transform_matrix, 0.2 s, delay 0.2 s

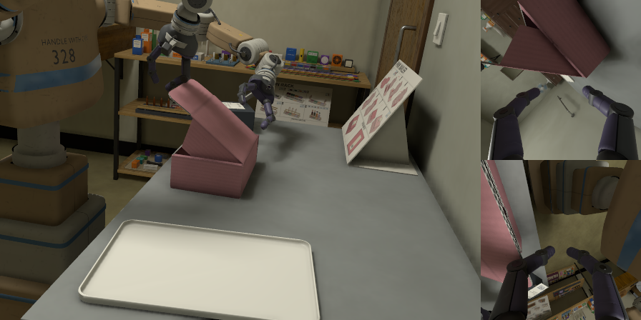R 301 41 980, -36 27 -89, -92 5 38, 18, tips 0 -18 147, 0 17 146. L 515 135 910, -4 -93 -36, 66 25 -71, 69, tips 0 44 146, 0 -42 146. Base. Camera 641 -1088 1212, -11 94 -33, 98 15 10
right matrix: -0.145 -0.923 -0.357 0.301 -0.961 0.045 0.274 0.041 -0.236 0.383 -0.893 0.980; gripper: 0.018; thumb: 0.000 -0.018 0.147; index: 0.000 0.017 0.146
left matrix: -0.746 0.665 -0.037 0.515 0.265 0.246 -0.932 0.135 -0.611 -0.705 -0.360 0.910; gripper: 0.069; thumb: 0.000 0.044 0.146; index: 0.000 -0.042 0.146
base: 0.000 0.000 0.000

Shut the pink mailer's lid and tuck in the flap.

right matrix: -0.146 -0.921 -0.360 0.301 -0.961 0.045 0.274 0.042 -0.237 0.386 -0.892 0.979; gripper: 0.019; thumb: 0.000 -0.019 0.147
left matrix: -0.749 0.662 -0.029 0.519 0.258 0.251 -0.933 0.105 -0.610 -0.706 -0.359 0.898; thumb: 0.000 0.043 0.146; index: 0.000 -0.043 0.146
